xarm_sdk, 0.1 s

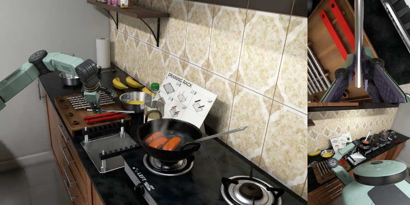R 716 -123 129, 26 36 -90, -47 -76 -44, 11. Base. Camera 364 -1333 699, 43 81 -39, 89 -46 4
arm.set_servo_cartesian([716.0, -123.4, 128.6, -153.6, -1.8, -32.4])
arm.set_gripper_position(77)
base.move(0.0, 0.0, 0.0)

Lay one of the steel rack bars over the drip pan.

arm.set_servo_cartesian([733.9, -155.6, 127.6, -150.6, -1.8, -48.0])
arm.set_gripper_position(46)
base.move(-0.1, 0.1, 0.0)
